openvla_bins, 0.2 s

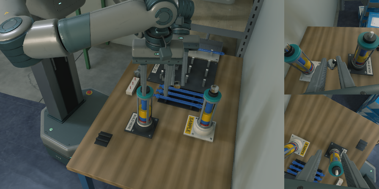R 38 -11 747, -1 71 71, -100 -2 0, 52. L 125 -43 884, -6 100 1, -100 -6 6, 25. Camera 787, 1 -71 -71

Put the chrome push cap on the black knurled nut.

128 128 128 128 128 128 104 106 125 102 128 137 139 38
